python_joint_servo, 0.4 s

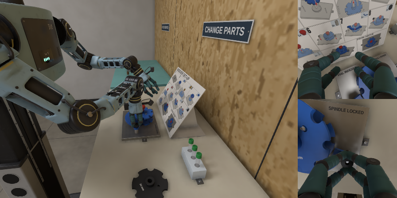R joints 33 -6 -59 73 25 -95 142, 398 74 922, -1 1 -100, 12 -99 -1, 0, tips 19 -4 130, 19 3 129, -19 4 130, -19 -2 129. L joints 6 50 -20 112 -137 55 -81, 522 252 1017, 59 -25 -77, -38 -92 0, 31, tips 19 24 131, 19 -23 131, -19 -24 131, -19 23 131. Torso joints 870. Base. Camera 384 -578 1378, 11 89 -44, 99 -13 -1
right.servo_j([0.575, -0.111, -1.035, 1.268, 0.445, -1.661, 2.471])
right.gripper.move(0.000)
right.move_thumb(0.019, -0.004, 0.130)
right.move_index(0.019, 0.003, 0.129)
right.move_middle(-0.019, 0.004, 0.130)
right.move_ring(-0.019, -0.002, 0.129)
left.servo_j([0.103, 0.870, -0.357, 1.961, -2.396, 0.966, -1.412])
left.gripper.move(0.031)
left.move_thumb(0.019, 0.024, 0.131)
left.move_index(0.019, -0.023, 0.131)
left.move_middle(-0.019, -0.024, 0.131)
left.move_ring(-0.019, 0.023, 0.131)
torso.move(0.870)
base.move(0.000, 0.000, 0.000)

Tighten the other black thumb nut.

right.servo_j([0.529, -0.146, -0.974, 1.263, 0.355, -1.679, 2.826])
right.move_thumb(0.019, 0.005, 0.125)
right.move_index(0.019, -0.011, 0.121)
right.move_middle(-0.019, -0.012, 0.121)
right.move_ring(-0.019, 0.012, 0.121)
left.servo_j([0.106, 0.869, -0.358, 1.959, -2.395, 0.967, -1.413])
left.move_thumb(0.019, 0.023, 0.131)
left.move_index(0.019, -0.023, 0.132)
left.move_middle(-0.019, -0.023, 0.131)
